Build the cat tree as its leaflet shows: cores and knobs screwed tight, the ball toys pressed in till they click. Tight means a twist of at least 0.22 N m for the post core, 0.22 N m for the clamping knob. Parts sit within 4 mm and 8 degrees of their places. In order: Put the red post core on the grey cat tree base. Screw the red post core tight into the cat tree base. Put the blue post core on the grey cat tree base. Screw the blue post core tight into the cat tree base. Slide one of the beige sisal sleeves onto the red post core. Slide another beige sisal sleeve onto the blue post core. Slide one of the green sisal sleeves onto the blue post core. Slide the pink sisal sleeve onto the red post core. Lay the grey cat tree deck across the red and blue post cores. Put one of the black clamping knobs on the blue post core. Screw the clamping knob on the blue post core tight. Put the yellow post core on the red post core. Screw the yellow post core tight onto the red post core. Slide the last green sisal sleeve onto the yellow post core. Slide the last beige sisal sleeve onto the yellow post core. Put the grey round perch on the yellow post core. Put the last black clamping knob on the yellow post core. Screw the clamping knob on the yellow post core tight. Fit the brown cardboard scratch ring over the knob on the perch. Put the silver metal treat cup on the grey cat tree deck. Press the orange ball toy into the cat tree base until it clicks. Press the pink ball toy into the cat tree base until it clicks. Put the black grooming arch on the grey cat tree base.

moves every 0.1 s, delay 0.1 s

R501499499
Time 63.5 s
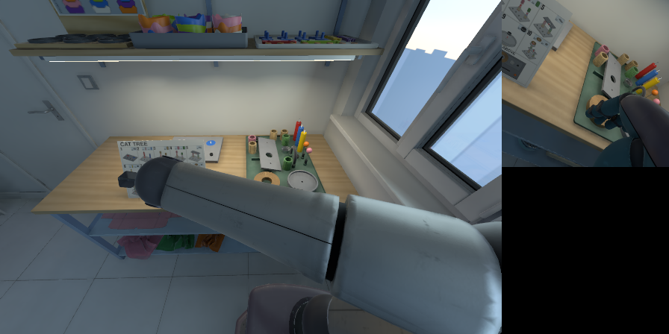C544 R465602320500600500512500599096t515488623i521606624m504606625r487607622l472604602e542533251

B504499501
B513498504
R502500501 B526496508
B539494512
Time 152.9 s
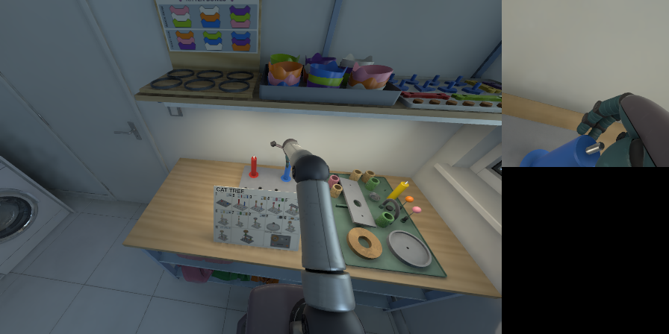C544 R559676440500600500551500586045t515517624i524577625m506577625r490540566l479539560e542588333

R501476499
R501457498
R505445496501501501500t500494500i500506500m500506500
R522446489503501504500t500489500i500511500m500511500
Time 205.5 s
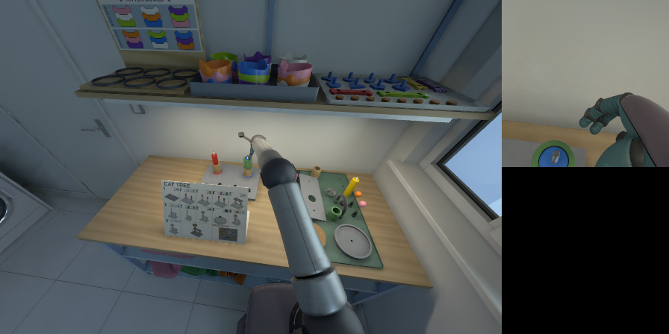C544 R507665447468593515543500590067t515506625i524588626m506588625r490540566l478539559e526584330

R581516486504495509500
R581517486504495509500
R581517486504494509500
R582517487504494509500
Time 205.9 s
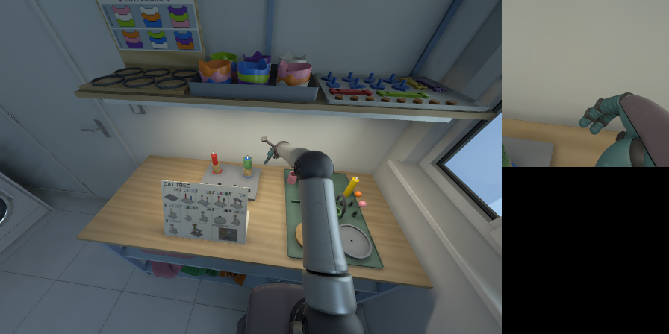C544 R531670443458589517538501593067t515506625i524588626m506588625r490540566l478539559e554583330

R583517487504494509500
R581518488504495509500e591546479
R572525489503495508500e574553481
R559532490503496507500
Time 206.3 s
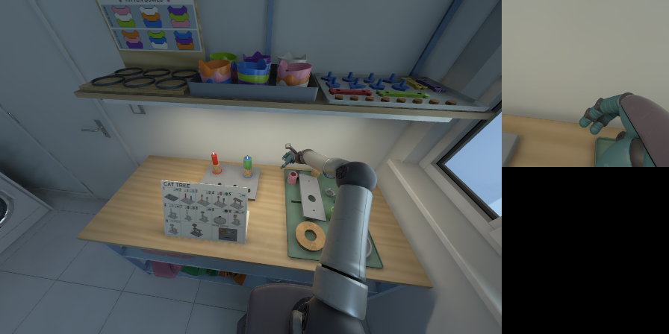C544 R556676439449584517532500595067t515506625i524588626m506588625r490540566l478539559e582595324

R539534493
R522531496
R509521498
hold
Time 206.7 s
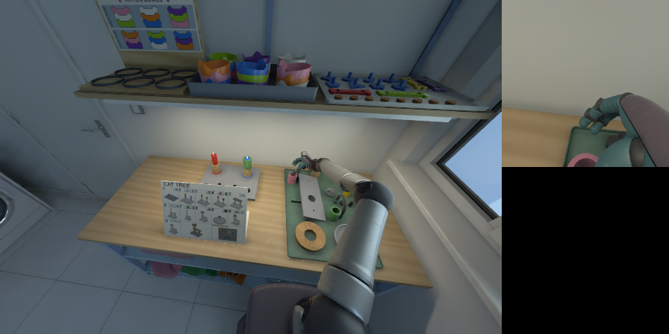C544 R568686437444581517529500596067t515506625i524588626m506588625r490540566l478539559e590607322

hold
R500501498
hold
hold
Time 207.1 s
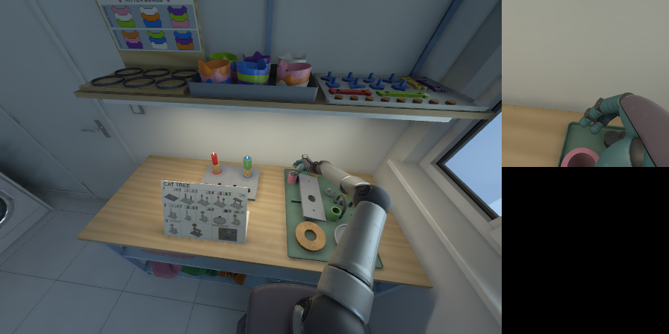C544 R569688437444581517529500596067t515506625i524588626m506588625r490540566l478539559e591608322

hold
hold
R499499499
R498499500
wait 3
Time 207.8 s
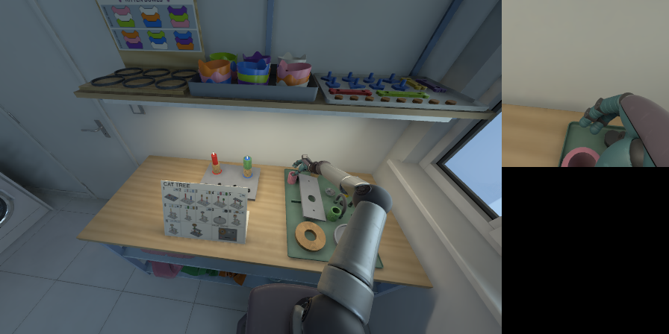C544 R568688437444581517529500596067t515506625i524588626m506588625r490540566l478539559e590608322

hold
R500508498500500501500
R501518497
R502528497
R502531498
